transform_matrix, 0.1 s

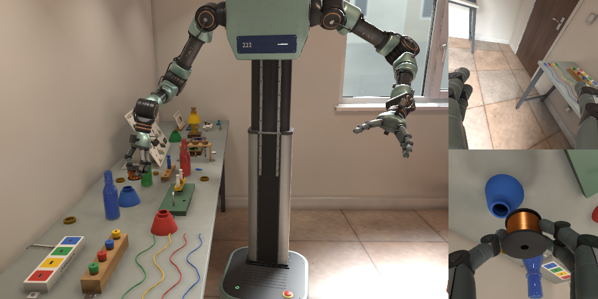R 417 -448 135, 29 -16 -94, 44 90 -1, 36, tips 0 -27 145, 12 27 147, -12 27 146. L 468 382 301, 88 -37 -29, -28 -91 32, 126, tips 0 75 145, 12 -74 147, -12 -74 147. Base. Camera 1547 160 577, -93 -22 -28, -22 97 -2
right matrix: -0.848 0.440 0.295 0.417 0.410 0.898 -0.158 -0.448 -0.334 -0.013 -0.942 0.135; gripper: 0.036; thumb: 0.000 -0.027 0.145; index: 0.012 0.027 0.147; middle: -0.012 0.027 0.146
left matrix: 0.384 -0.278 0.880 0.468 0.196 -0.907 -0.372 0.382 0.902 0.315 -0.294 0.301; gripper: 0.126; thumb: 0.000 0.075 0.145; index: 0.012 -0.074 0.147; middle: -0.012 -0.074 0.147
base: 0.000 0.000 0.000

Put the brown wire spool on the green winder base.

right matrix: -0.882 0.351 0.314 0.426 0.331 0.936 -0.119 -0.384 -0.336 -0.001 -0.942 0.134; gripper: 0.022; thumb: 0.000 -0.010 0.139; index: 0.012 0.014 0.143; middle: -0.012 0.015 0.143
left matrix: 0.384 -0.279 0.880 0.467 0.197 -0.907 -0.373 0.382 0.902 0.316 -0.294 0.301
